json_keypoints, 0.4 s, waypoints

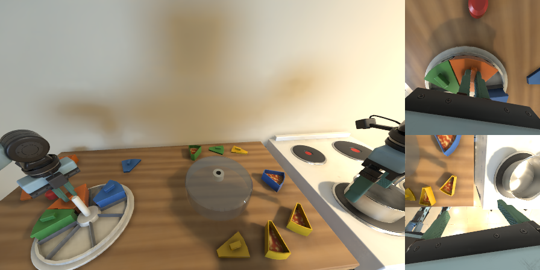R 449 -351 197, 0 -1 -100, 45 -89 1, 110. L 387 500 67, 1 0 -100, 95 -32 0, 11. Base. Camera 181 14 479, 84 13 -53, 15 -99 0
{"right": {"points": [448.7, -349.5, 317.3, 419.9, -292.7, 196.6, 478.6, -408.6, 198.0]}, "left": {"points": [386.2, 499.5, 187.3, 401.4, 494.6, 67.3, 372.3, 504.6, 67.2]}, "base": [0.0, 0.0, 0.000]}

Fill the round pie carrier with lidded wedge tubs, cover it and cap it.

{"right": {"points": [448.7, -349.6, 317.4, 419.9, -292.8, 196.6, 478.7, -408.8, 198.1]}, "left": {"points": [386.4, 498.3, 188.2, 410.9, 491.3, 68.2, 362.9, 507.7, 68.2]}}
